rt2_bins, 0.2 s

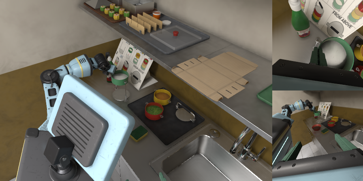R 360 -64 319, 2 95 -32, 100 -1 3, 110. L 354 794 176, 36 45 -82, 79 -61 1, 3. Base. Camera 249 -407 1037, 17 74 -65, 98 -22 0

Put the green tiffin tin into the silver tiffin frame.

0 128 128 128 128 128 128 0 128 128 124 128 128 128 255 128 128 128
